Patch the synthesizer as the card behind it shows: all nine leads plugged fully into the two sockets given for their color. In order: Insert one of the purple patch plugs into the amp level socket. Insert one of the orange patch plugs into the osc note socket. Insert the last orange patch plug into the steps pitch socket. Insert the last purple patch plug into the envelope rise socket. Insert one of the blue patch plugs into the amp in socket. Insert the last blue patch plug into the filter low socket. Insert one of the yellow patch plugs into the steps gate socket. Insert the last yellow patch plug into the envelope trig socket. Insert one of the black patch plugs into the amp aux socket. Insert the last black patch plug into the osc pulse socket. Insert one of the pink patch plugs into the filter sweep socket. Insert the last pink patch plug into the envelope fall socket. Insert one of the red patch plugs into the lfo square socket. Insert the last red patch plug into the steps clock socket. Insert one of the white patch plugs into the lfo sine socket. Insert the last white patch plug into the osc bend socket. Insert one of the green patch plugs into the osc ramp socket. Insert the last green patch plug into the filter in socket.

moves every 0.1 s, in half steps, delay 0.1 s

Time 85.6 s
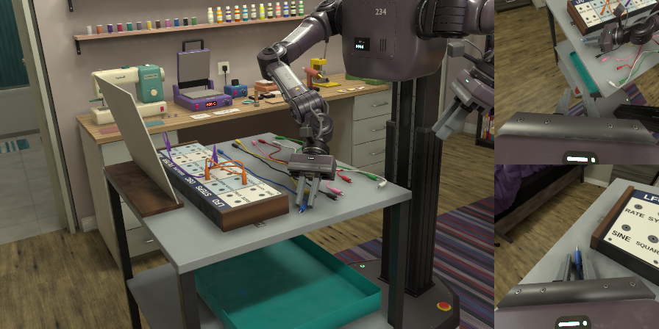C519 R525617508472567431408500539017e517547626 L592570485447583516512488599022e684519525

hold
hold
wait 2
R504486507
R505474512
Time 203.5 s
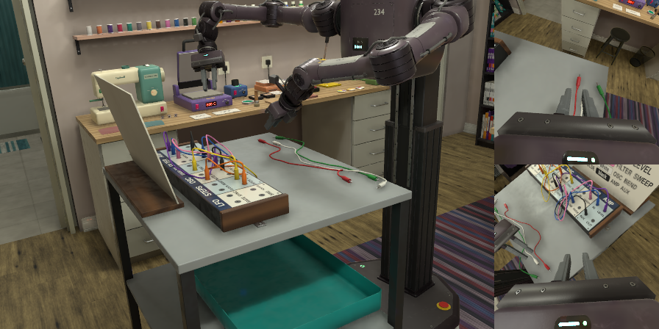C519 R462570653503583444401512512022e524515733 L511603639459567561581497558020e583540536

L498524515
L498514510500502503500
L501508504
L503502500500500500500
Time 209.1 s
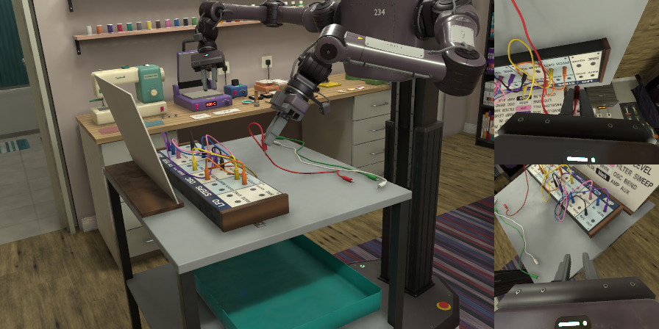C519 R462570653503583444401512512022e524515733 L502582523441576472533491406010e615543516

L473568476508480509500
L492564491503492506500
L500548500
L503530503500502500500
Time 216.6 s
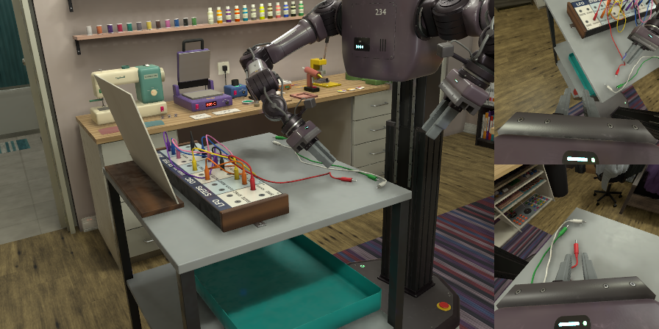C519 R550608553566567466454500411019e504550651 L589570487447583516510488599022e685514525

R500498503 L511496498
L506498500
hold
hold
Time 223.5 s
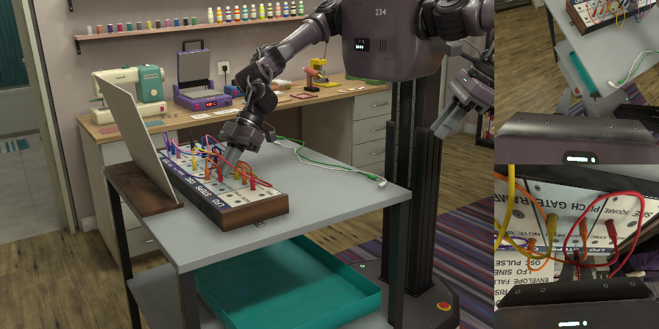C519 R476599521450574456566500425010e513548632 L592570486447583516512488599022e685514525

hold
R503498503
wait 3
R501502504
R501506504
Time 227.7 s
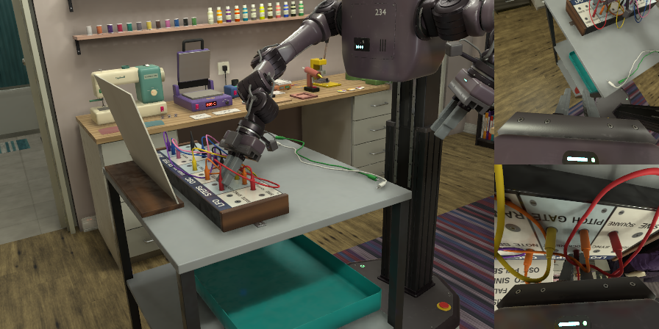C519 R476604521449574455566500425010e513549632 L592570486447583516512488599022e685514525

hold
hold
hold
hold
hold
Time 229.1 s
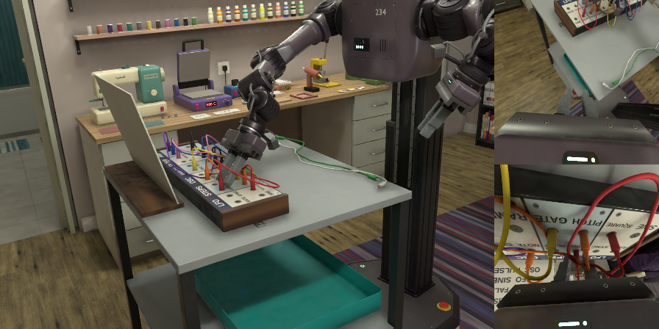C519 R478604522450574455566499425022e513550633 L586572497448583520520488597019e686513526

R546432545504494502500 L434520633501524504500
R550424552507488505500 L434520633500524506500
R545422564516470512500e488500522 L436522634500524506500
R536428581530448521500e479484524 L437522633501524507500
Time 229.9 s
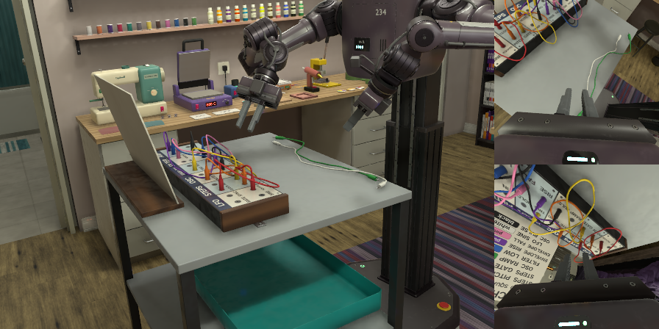C519 R491577550458577452591533473022e501544652 L558582554452578540554490584019e664531514

R472492618537412534500e481444634 L441520637502522509500
R471494613534412537500 L442522639501522510500
R471492610531412537500 L445522639502522511500
R471492610527410538500 L445522639504522510500
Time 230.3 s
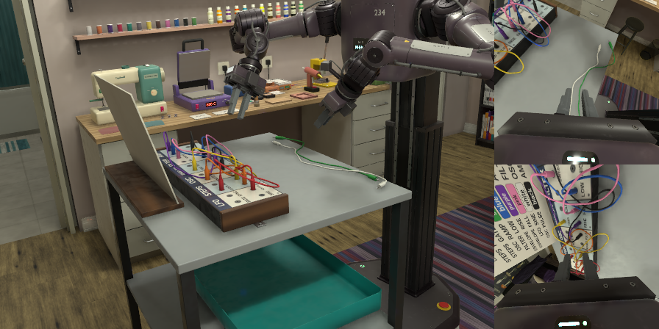C519 R485575575469581450572555543022e495530682 L543587585455575550569493572019e638545513

R472492609524410538500 L447528635504520510500
R471492610521410541500 L447534632502520511500
R472492609519408542500 L454544615502518511500
R472492609516408542500 L460550596502516509500
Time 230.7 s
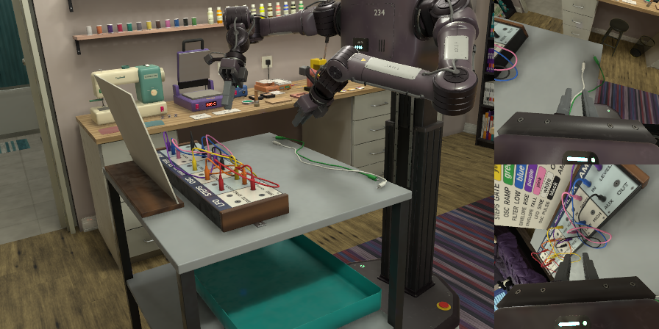C519 R477573599480582447510555583022e503525708 L531594615459570558580497560019e612557523

R472492606514410542500 L470552568503510506500
R474492605509410543500 L480546543501504504500
R474492602505410541500 L489534524
R475492601504414540500 L495518510501500501500
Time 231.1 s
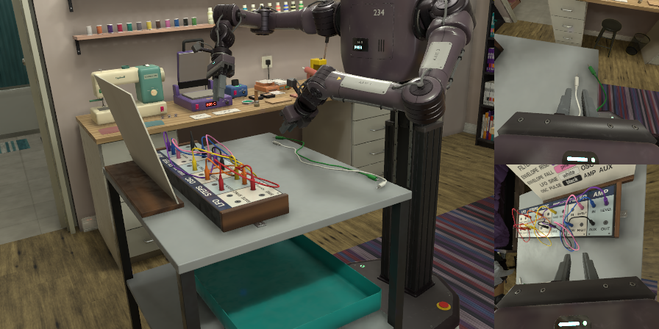C519 R470572626493583445431536563022e518519728 L523606633461568562585500553019e602564535

R477492594503426536500 L499508501
R479494584501438531500
R484496569500458521500
R489496553501478510500
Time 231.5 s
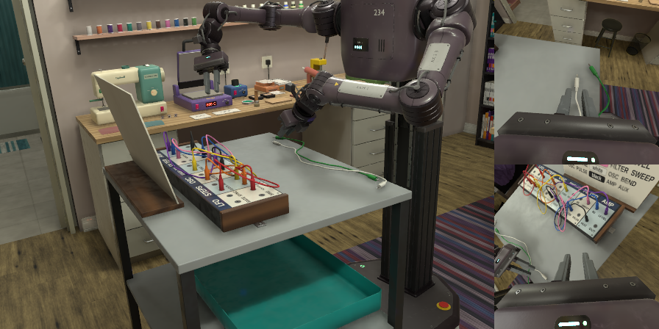C519 R464571647501583444403514519022e523517732 L522608633461567563585500553019e602565535

R493496534501490504500
R498496518
R501498507
hold
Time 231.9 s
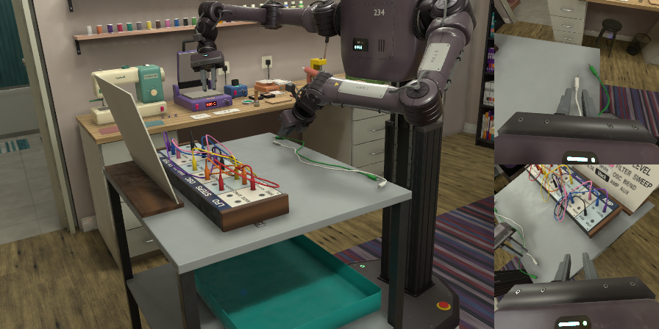C519 R462570653503583444401511512022e524516732 L522608633461567563585500553019e602565535

R503498500
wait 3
R504498499 L504498499
R506498495 L504498496
L504500496
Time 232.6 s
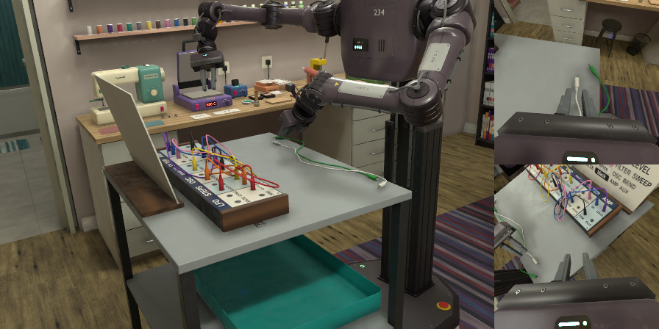C519 R462570653502583444401511513022e523516732 L522608633461567563585500553019e602565535

hold
L504498499
hold
L503498500
L498502507
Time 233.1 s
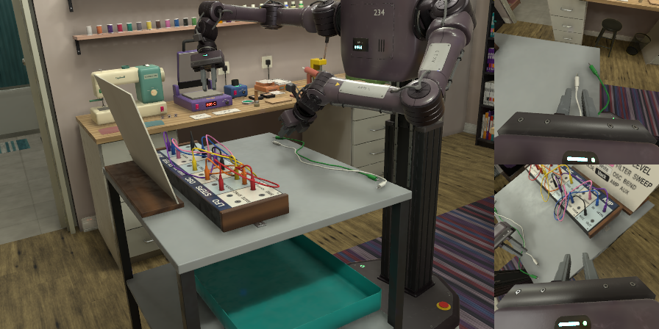C519 R462570653502583444401511513022e523516732 L523608633461567563585500553019e602565535

L494508517
L487516528500498500500
L483524535500496500500
L483528532
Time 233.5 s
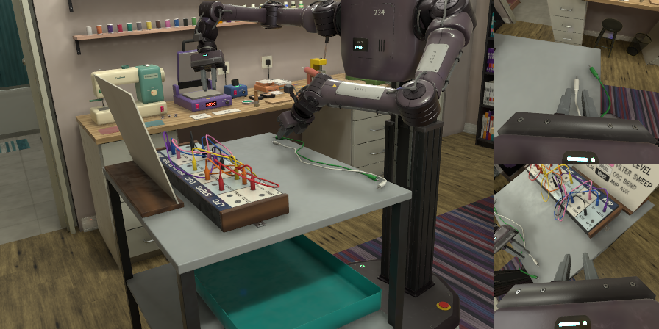C519 R462570653502583444401511513022e523516732 L521610636460567562584500553019e600566538

L489530524501498501500
L495524513501496501500
L498514504
L501504501
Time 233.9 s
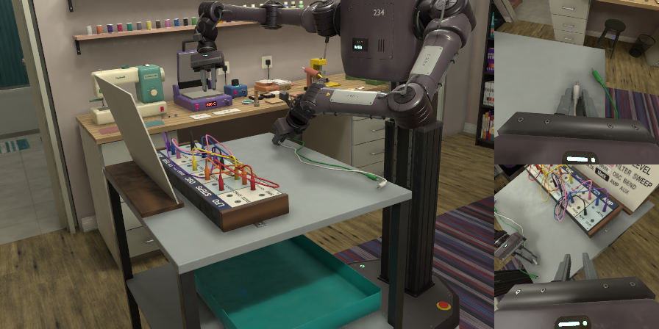C519 R462570653502583444401511513022e523516732 L517617642459567562583500556019e598569543

hold
hold
L501498499500500500481
hold
hold
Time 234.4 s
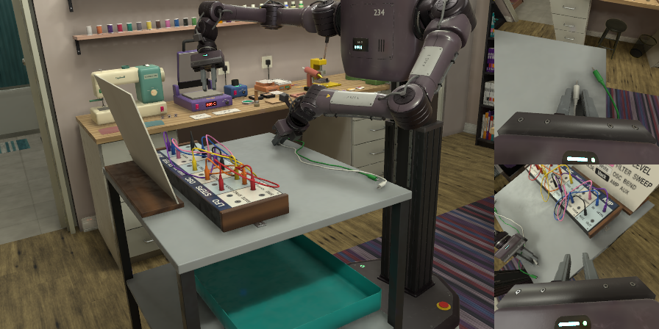C519 R462570653502583444401511513022e523516732 L517617642459567562583500556019e598569543

hold
hold
hold
L506490497
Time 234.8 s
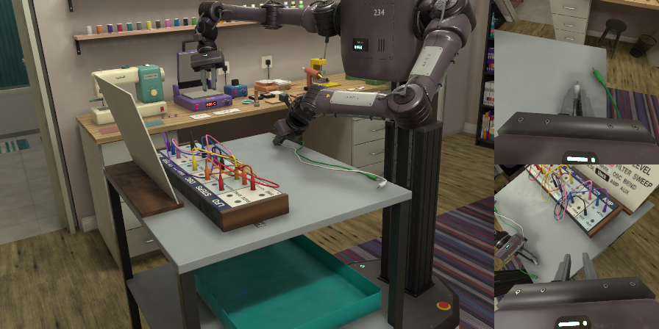C519 R462570653502583444401511513022e523516732 L517617642459567562583500556010e598569543

L509478492500498500500
L514454479503488492500
L520432468508476482500
L525416456514454468500
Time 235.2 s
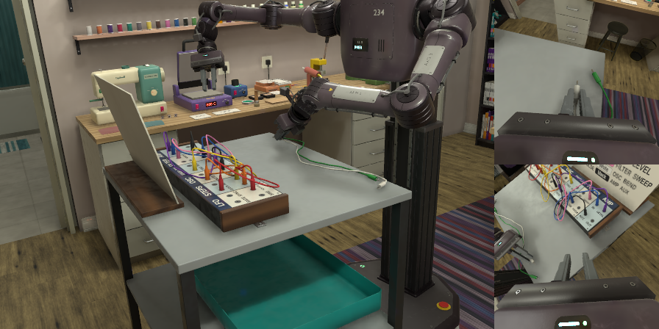C519 R462570653503583444401511513022e523516732 L519610639457568560579495561010e599568541

L525412442520436457500
L522418429523426454500
L518428422526422455500
L513442407528416456500e503466468
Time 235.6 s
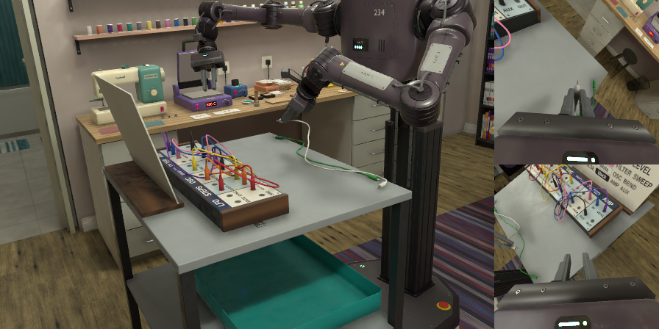C519 R462570653502583444401511513022e523516732 L523592625452573549535464587010e602565536

L509454394530412459500e504426439
R504498499 L505470387533410462500e518412427
L501482383534408466500e531426439
L498490382537408472500e543438450
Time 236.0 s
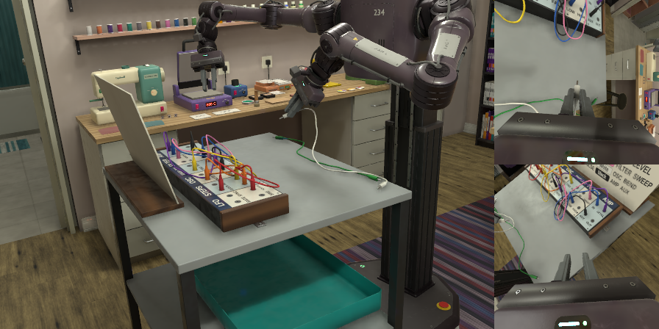C519 R462570653502583444401511513022e523516732 L525583598446578531456442568010e607549521

L498496382537406475500e546464464
L497496381539406478500e545486478
L496496382539406483500e544476477
L496496382539404489500e542478478
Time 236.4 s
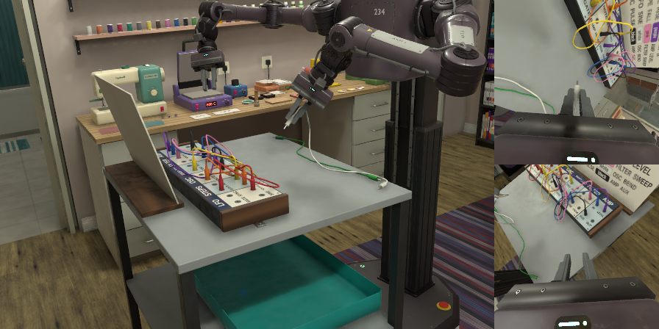C519 R462570653502583444401511513022e524516732 L524582572443581514419442503010e618542515

L496494382540404493500e540490485
L497496384541406498500e537498490
L496496382541406503500
L490496382542406508500
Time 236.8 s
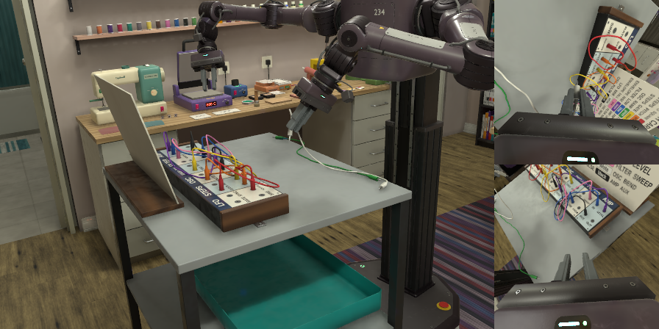C519 R462570653502583444401511513022e524516732 L522581546440580496443454432010e627541512

L484496385542406510500
L470496390542408516500
L455498395540410520500
L441506408534420520500
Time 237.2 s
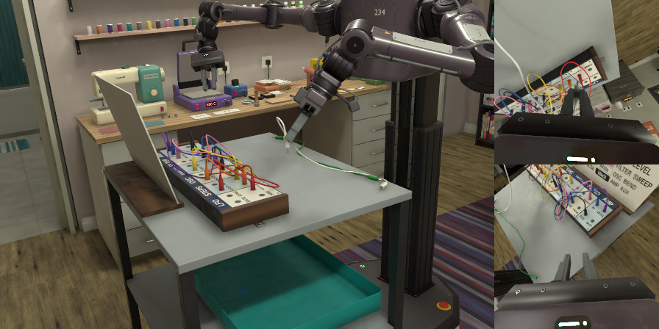C519 R462570653502583444401511513022e524516732 L515581521440577479509480402010e627543513

L429518424529432520500
L440540449520454517500
L463562471509476510500
L485564487503490506500
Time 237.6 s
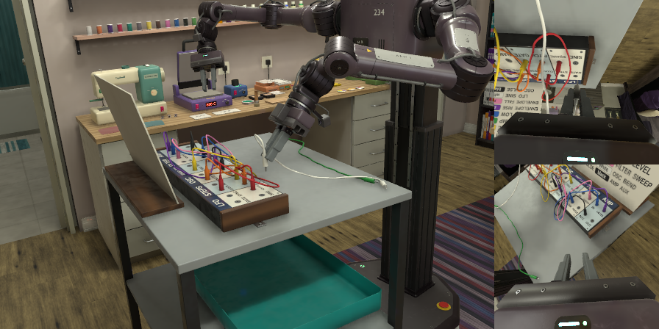C519 R462570653503583444401511513022e524516732 L503588508441575470544498410010e619547516

L499554499
L503536503
L503520503
hold
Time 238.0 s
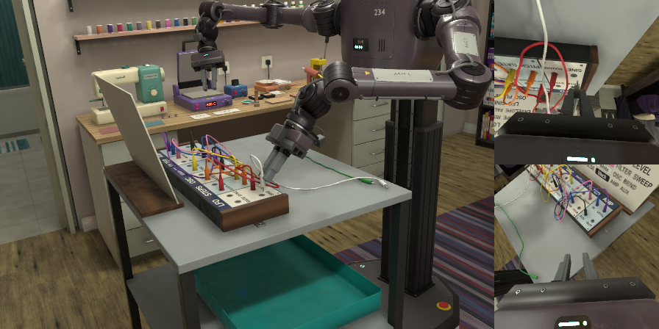C519 R462570653502583444401511513022e524516733 L502598507441574468547499411010e620552518

hold
hold
L501498504501500501500
L498498507
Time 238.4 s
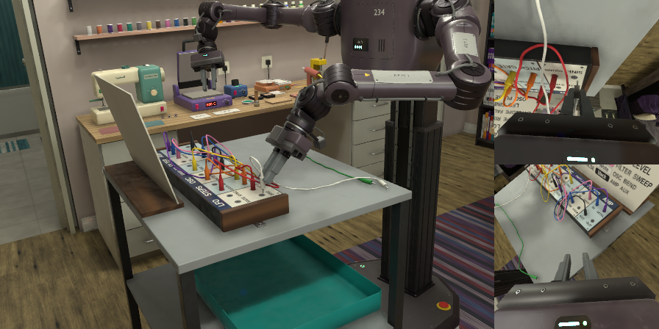C519 R462570653503583444401511513022e524516733 L502599508441574469546500411010e620552518

L497498508
L498500507
L501502504
L504506502
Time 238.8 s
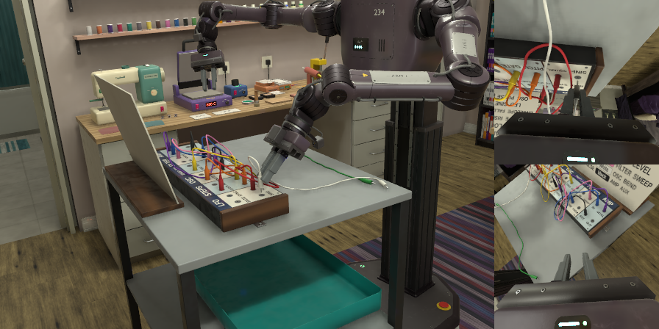C519 R462570653502583444401511513022e524516733 L500599509441574469546500411010e619552519

L504510499
L504512499
L504512499
L506512500
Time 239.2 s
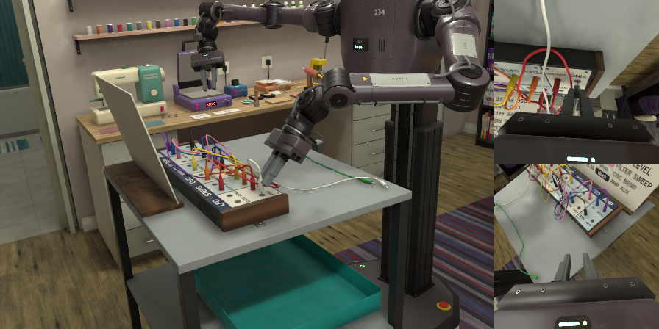C519 R462570653502583444401511513022e524516733 L501601509440574469546500411010e619553519

L506516500
L506522500
L506524500
L506526500
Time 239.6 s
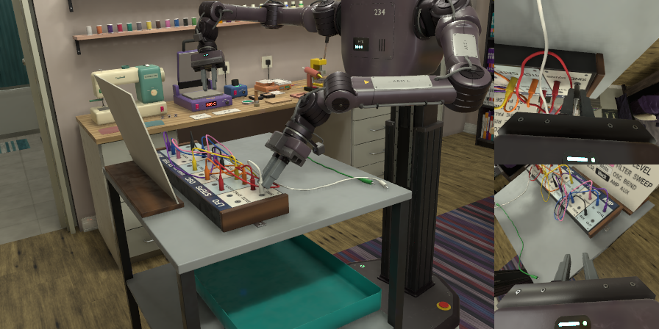C519 R462570653502583444401511512022e524516732 L501603509439573468547500412010e620554519

L506532500
L506536500
L506540500
L507544502
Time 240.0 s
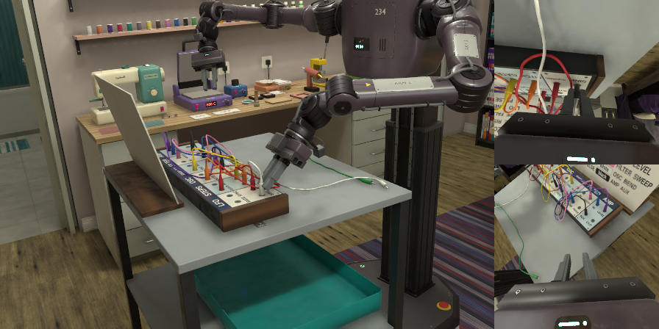C519 R463570653502583444401511512022e523516732 L501604509438572468547501412010e621554519

L507546502
L507552502
L507558502
L510562502
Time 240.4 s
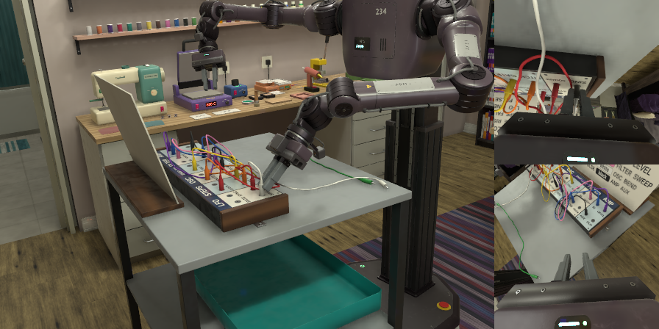C519 R463570653502583444401511512022e523516732 L501604509437571467547501412010e621555519

L510564502
L510562502
L507554502
L507546502
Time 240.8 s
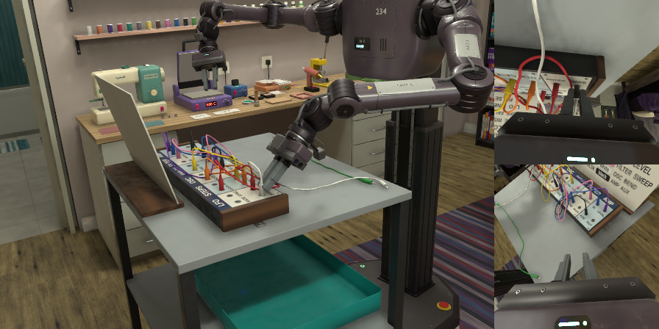C519 R463570653502583444401511512022e523516732 L501604509437570467547501412010e622555519

L507536502
L507526502
L506516500e487494501
L504508502
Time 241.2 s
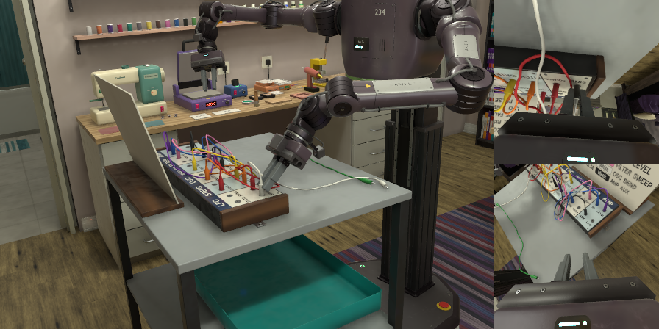C519 R462570653502583444401511513022e523516732 L501604509439572468547501412010e621555519

L504506502
hold
hold
L503498500500500500500
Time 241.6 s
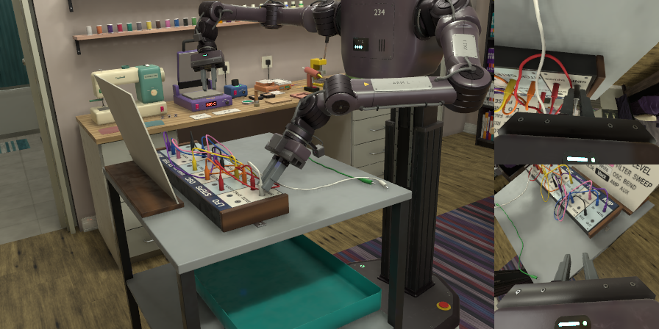C519 R462570653502583444401511513022e524516732 L501604509440573469547501411010e620554519

hold
hold
hold
R513500491500500500497 L503498500500500500512
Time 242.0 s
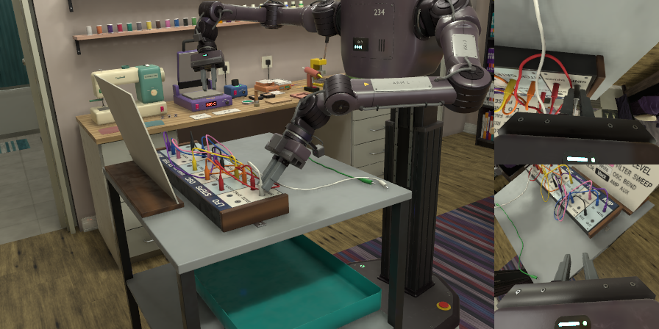C519 R462570653502583444401511513022e524516733 L501604509440573469547501411010e621554519

R524504478499498501500
R543508455496496501500
R563512432496494501500 L506498500
R578518410494492503500 L510498502
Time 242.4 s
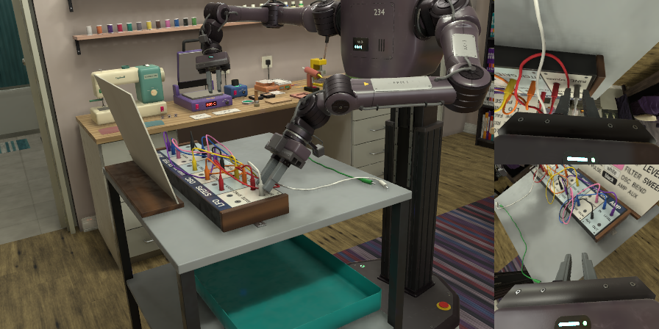C519 R471572643504582443401511510019e525515733 L501604509440573469547501411022e621554519

R584522394493492504500 L515494505500500497500
R587522388491492502500 L525480510
R587522388493492501500 L533462516
R589520390494492503500 L543448520500502500500
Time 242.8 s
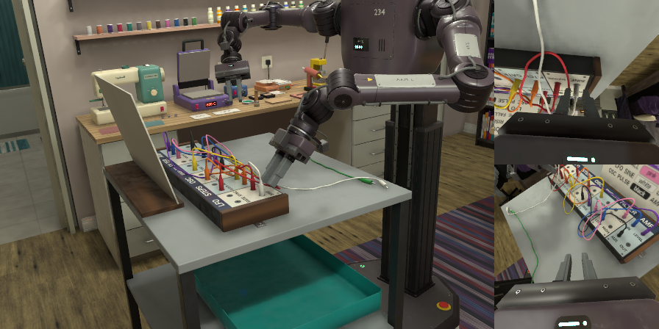C519 R487577622506579439401510504019e522517731 L505601511440574469546500411022e622553518

R594520393493492504500 L548442524497506497500
R600520396491492502500 L553440522488522490500
R602522399491492502500e444540424 L557440518477540483500
R608522405493494504500 L562444511464560478500
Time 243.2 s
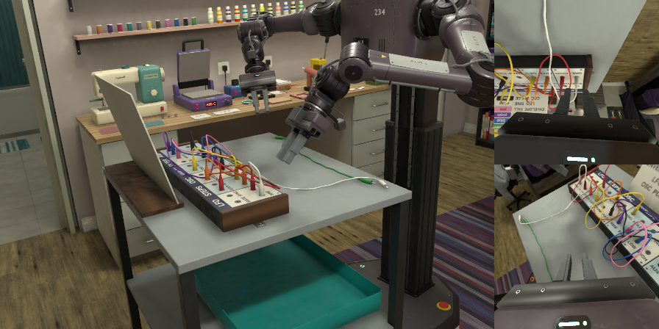C519 R508582599508576435400508497019e511525720 L515588516440575471535492407022e628550516

R613520408493494504500 L568452503457578474500
R622522414493492504500 L574458495452586474500
R626522418493492504500 L576466485450588475500
R632522423493492504500e482558373 L576474477450588478500e577452495
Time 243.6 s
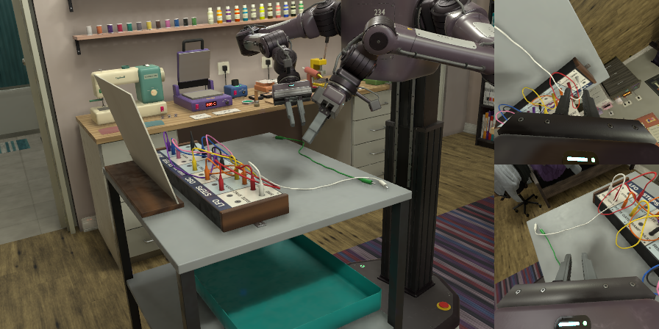C519 R534587578510573432401505491019e500536699 L530578516441578480475459412022e640541511

R632524426493492504500e496558368 L576482471450590481500e581454502
R628530427491494502500e516562372 L577488468453590484500e579460512
R621536428491494502500 L574490465453590486500e573462515
R599544434493494504500 L572490467451592491500
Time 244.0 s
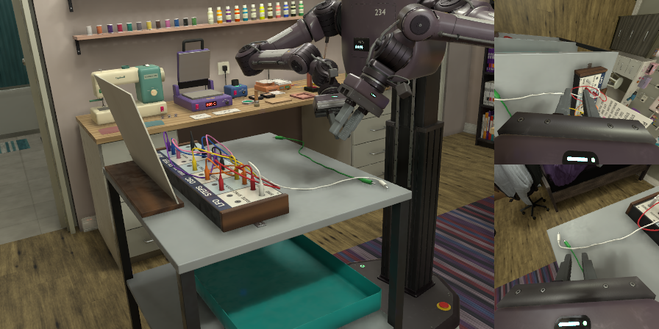C519 R566594559512569428401502485019e502553664 L549575508442581492422442477022e662528513

R576552441494494503500 L572490467451592493500
R549552456 L572490467451592493500
R526546469 L570490466451592496500
R508530482 L570492466452594501500
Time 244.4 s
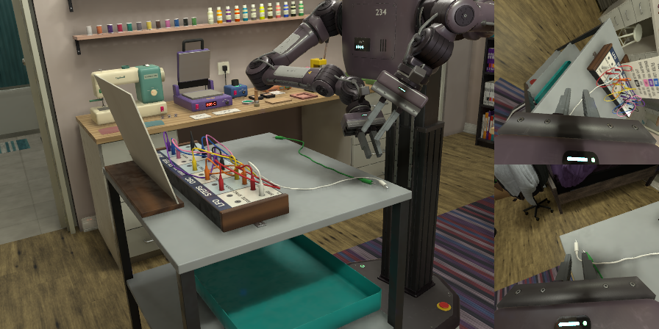C519 R578604549513567427402500482019e508559653 L563573501443582501427449545022e673522517

R502516493 L571492465455594504500
R499508499499500501500 L572492467456590505500
L571492468457584506500
L565492471466570507500
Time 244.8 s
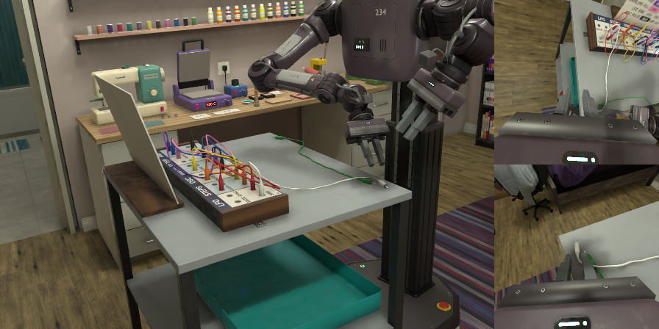C519 R579608547513567427402500482019e510560651 L579572492445583511478473594022e681517522

L555492474476552506500
L543494479487530504500
R500498503 L533496486493512501500
L519496494497504500500
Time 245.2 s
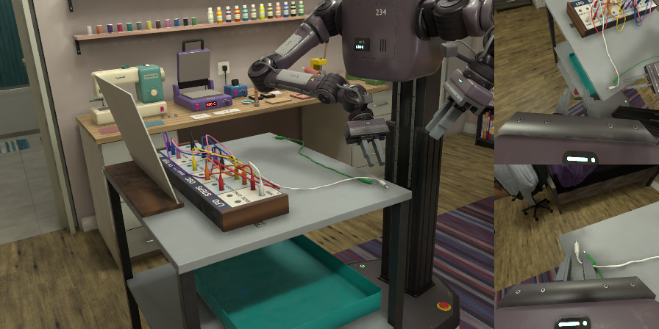C519 R579608547513567427402500482019e510560651 L590570486446583516511488599022e684514525

L510498499
L504498502
hold
hold
hold
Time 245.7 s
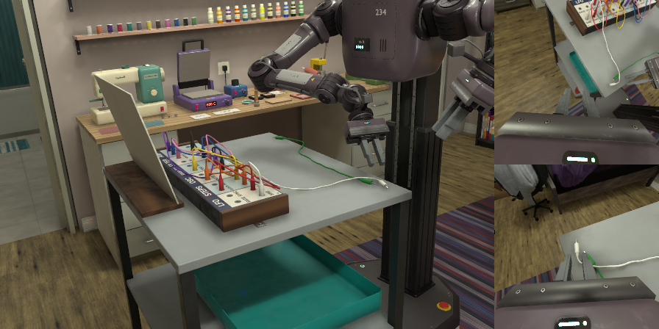C519 R579608547513567427402500482019e510560651 L592570485447583516512488599022e685514525

hold
R498500507 L498498507
hold
R498498504 L500498506
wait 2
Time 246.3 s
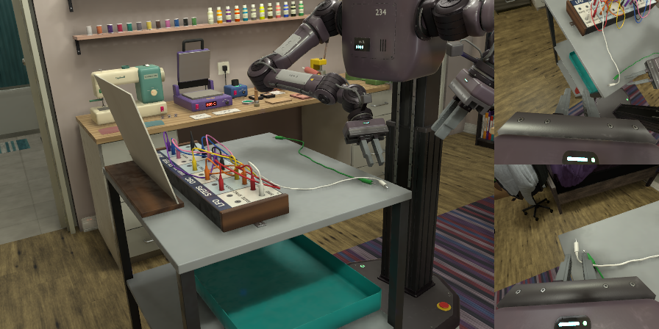C519 R578608547513567427402500482019e509560651 L592570486447583516512488599022e685514525

R501500501
R502504493
R504510483
R507518472
R509526465
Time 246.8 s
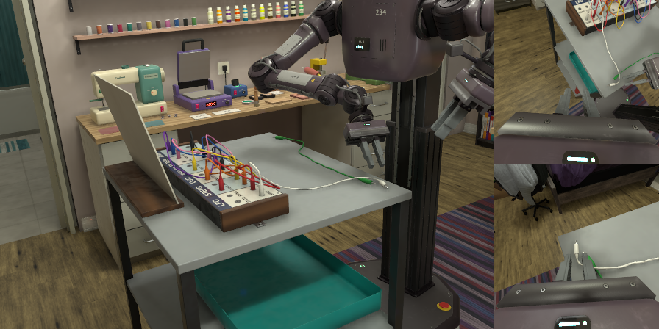C519 R579610544513567427402500482019e511561648 L592570486447583516512488599022e685514525

R506532471501498499500
R502530479
R502520490
R503510497
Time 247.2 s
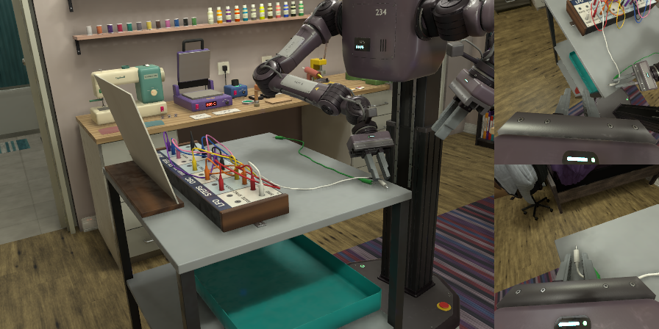C519 R580616538514567427402500482019e514562644 L592570486447583516512488599022e685514525

R501504501
R500502503
hold
hold
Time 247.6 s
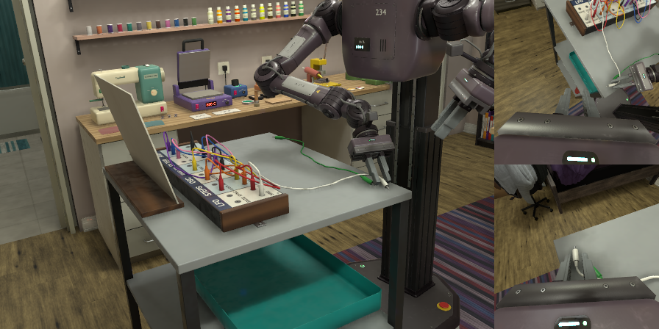C519 R580617537514567427402500482019e515562644 L592570486447583516512488599022e685513525

hold
R500500503500500500481
hold
hold
hold
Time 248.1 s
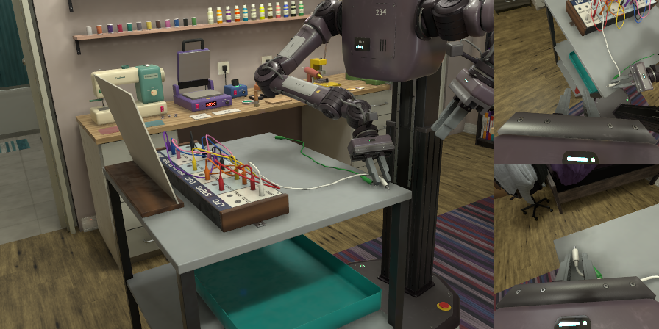C519 R580617537514567427402500482019e515562644 L592570486447583516512488599022e685514525

hold
hold
hold
hold
